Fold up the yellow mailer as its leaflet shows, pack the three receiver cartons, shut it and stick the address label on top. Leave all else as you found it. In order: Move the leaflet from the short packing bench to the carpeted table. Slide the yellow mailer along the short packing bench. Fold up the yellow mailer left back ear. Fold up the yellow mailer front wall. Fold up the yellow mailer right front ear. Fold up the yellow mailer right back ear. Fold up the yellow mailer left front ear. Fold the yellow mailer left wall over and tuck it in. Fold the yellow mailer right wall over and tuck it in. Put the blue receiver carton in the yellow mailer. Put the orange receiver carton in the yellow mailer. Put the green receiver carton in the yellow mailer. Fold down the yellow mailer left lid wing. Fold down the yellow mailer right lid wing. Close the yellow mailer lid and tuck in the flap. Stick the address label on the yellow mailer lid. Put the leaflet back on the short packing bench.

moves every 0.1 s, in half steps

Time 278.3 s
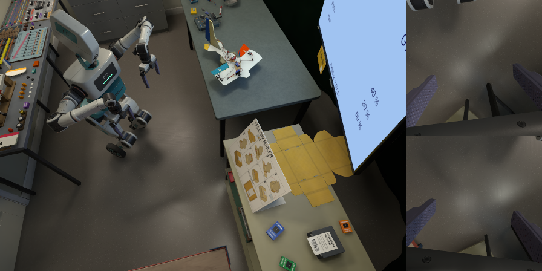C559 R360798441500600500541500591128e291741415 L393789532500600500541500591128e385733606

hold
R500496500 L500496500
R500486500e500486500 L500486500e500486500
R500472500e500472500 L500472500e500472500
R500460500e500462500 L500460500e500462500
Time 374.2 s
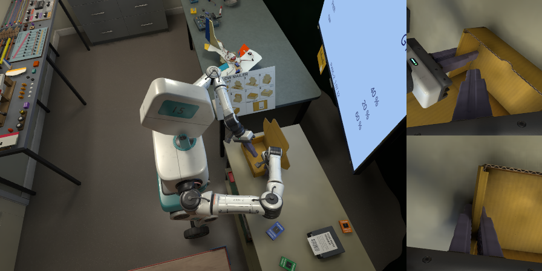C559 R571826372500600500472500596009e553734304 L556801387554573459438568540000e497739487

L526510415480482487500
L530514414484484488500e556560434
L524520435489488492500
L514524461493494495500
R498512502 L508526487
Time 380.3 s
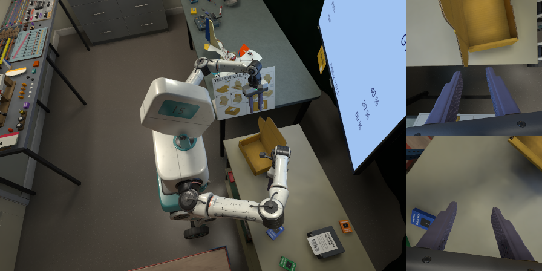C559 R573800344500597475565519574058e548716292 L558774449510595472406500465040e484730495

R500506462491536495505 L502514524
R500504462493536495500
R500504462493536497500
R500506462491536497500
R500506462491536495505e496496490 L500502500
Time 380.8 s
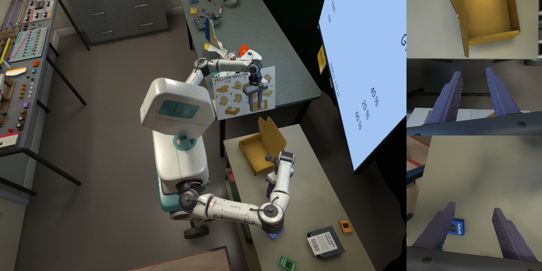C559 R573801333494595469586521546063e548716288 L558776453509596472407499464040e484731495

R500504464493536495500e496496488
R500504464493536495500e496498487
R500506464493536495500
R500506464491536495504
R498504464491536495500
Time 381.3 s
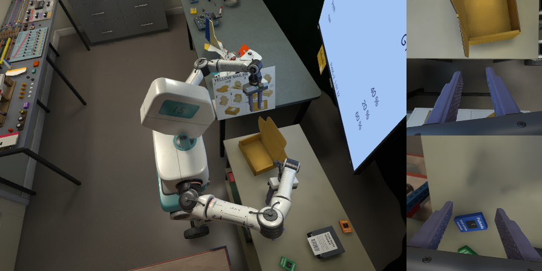C559 R573803323487593466598518512072e546716284 L558776452510596472407499464040e483731496

R498506464493534495500
R500508462493534495500
R500510464493536495500
R500512464491536495500
R500514464491536495500
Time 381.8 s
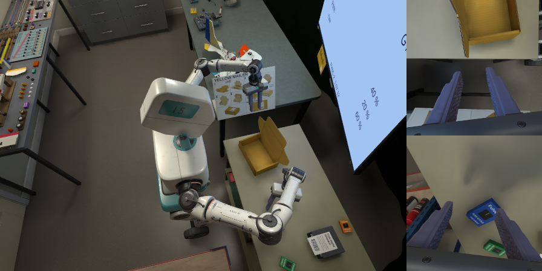C559 R572805313479591465596514477072e545718280 L558776452510596472407499464040e483731496

R500516464493536495500
R500516464493536497500
R500516464493536497500
R502516463491536495500
R502518463491534495500
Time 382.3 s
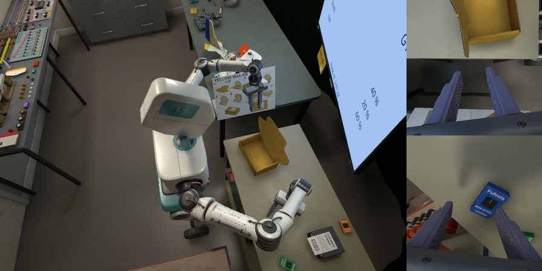C559 R572810303470590467583507445072e544721275 L558776452510596472407499464040e483731496

R500518464493534495500
R500516464493536495500e492522475
R500516465493534495500e492518479
R500512476493524497500e494506489 L500500500
Re497502496
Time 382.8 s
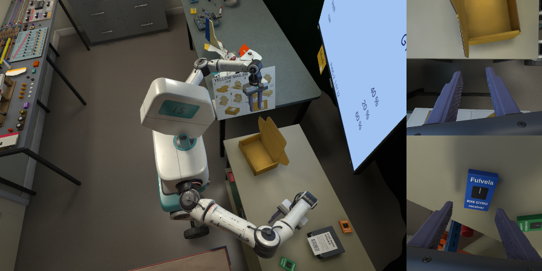C559 R572814294464589472563500422072e542725270 L558776452510596472407499464040e483731496

hold
hold
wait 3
R500498500
hold
hold
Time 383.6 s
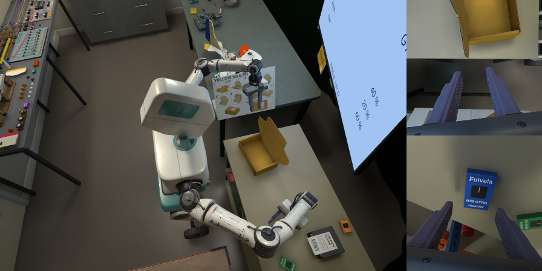C559 R572814294464589471563500422072e542725270 L558776452510596472407499464040e483731496

R499516496
R499532492500500500496
R499538492
R499536494500500500494
R499536496
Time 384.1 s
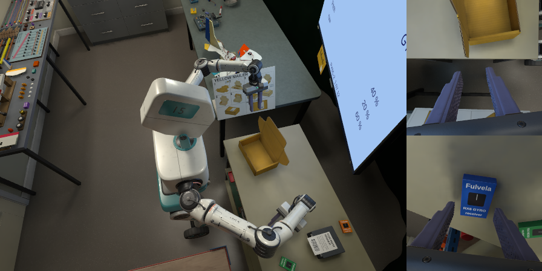C559 R572821292464589471563500422066e543728271 L558776452510596472407499464040e483731496

R500534500e499530496
R500522500
hold
R500500502502500498500
R500500502502500498495
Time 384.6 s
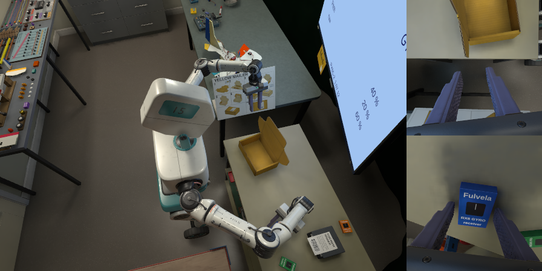C559 R572826292465589471563500422066e543732270 L558776452510596472407499464040e483731495

R500500500500500500500
R500500500500500500495
R500500500500500500495
R500498500500500500495
hold
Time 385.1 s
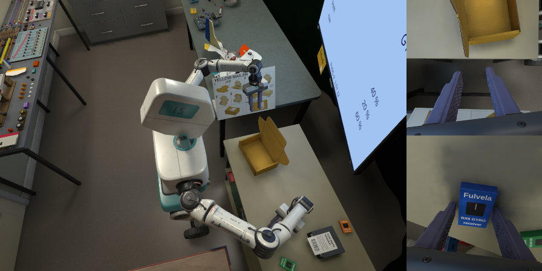C559 R572826292465589471563500422061e543732270 L558776452510596472407499464040e483731495

R500500500500500500495
R500500500500500500495
R500500500500500500495
hold
R500500500500500500495
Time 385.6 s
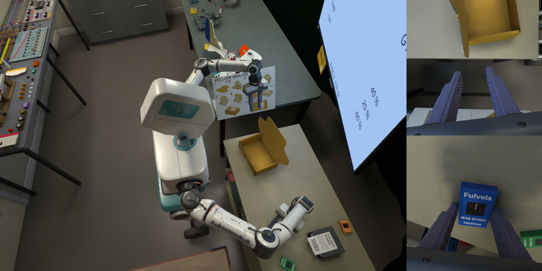C559 R572826292465589471563500422052e543732270 L558776452510596472407499464040e483731495

R500500500500500500495
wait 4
R500500500500500500504
hold
hold
R500468502500498500500
R499438508500492500500
R498438525500482500500
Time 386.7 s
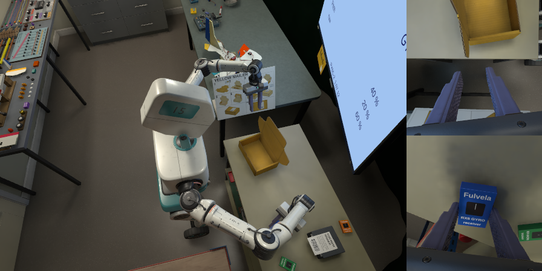C559 R572819293466589471565500424050e542729269 L558776452510596472407499464040e484731495

R496456537498470502500
R495470545498464502500
R496478547500464500500
R496480547500464500500
R496482547500464500500
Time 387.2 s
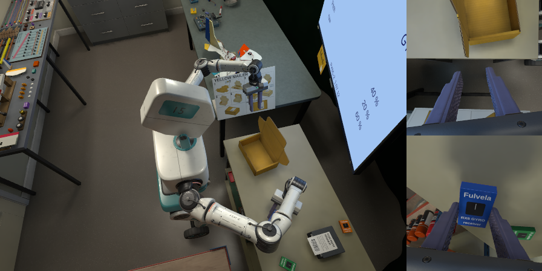C559 R571810305477589461585500448050e544724275 L558776452510596472407499464040e484731495

R498482549502464500500
R496482549502464502500
R496482549500464502500
R498484549500462500500e510482537
R498486549500462500500e508480535
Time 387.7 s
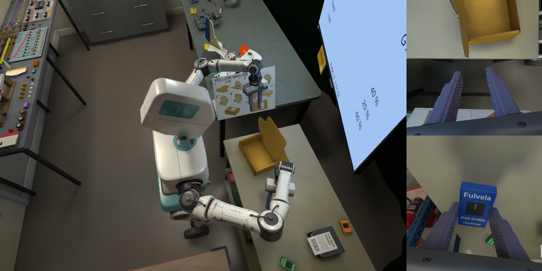C559 R570806318491589455598500481050e547720284 L558776452510596472407499464040e484731495

R496488547500464500500
R498490549500464500500
R498492549500464500500
R498492549502464500500
R498492549502462500500
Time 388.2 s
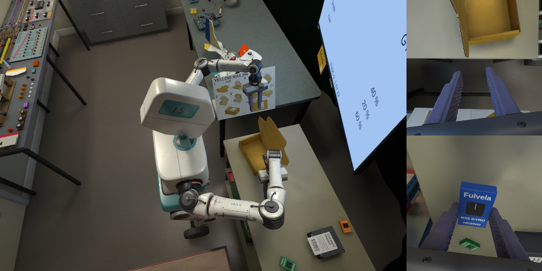C559 R570803332508589455599500516050e549717293 L558776453510596472407499464040e483731496

R498494549500462502500
R498494549500464500500
R498494549500464500500
R498494551500464500500
R498494551500464500500
